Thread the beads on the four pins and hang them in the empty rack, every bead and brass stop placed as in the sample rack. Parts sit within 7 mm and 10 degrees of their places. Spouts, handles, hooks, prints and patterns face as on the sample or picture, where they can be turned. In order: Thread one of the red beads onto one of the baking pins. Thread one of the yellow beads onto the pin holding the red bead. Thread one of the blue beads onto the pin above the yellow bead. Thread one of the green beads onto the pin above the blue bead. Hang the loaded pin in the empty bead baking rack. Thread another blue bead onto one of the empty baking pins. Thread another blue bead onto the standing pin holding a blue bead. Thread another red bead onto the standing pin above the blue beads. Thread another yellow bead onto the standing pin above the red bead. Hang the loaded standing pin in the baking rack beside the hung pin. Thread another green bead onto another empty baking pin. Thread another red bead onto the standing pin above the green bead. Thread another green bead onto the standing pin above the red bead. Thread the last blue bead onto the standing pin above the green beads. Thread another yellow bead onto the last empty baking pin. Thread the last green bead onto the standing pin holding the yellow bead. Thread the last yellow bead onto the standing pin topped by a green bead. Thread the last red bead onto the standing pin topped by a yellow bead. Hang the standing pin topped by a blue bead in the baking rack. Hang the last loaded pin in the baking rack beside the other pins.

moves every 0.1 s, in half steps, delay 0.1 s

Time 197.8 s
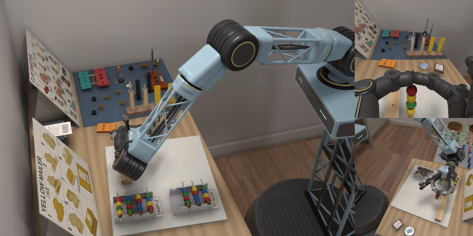C539 R459762554497536593599489508000t500489658i530602673m500506660r470601673e535658530

R555518446461514483500
R555520446461512483500
R554522447461512483500
R554522447459512485500
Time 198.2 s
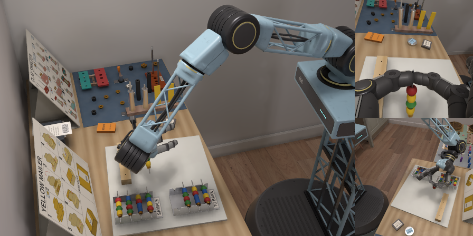C539 R471767543508558581598480504000t500489658i530602673m500506660r470602672e536649536

R553524449459512485500
R553526446459512485500
R553528446459512485500
R553532449458510487500
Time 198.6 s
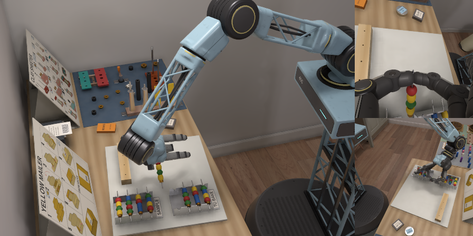C539 R482772532520576562596472503000t500489658i530602673m500506660r470602672e535644545

R550534449458510487500
R547538454458508487500
R541540460462508489500
R530536472469508492500
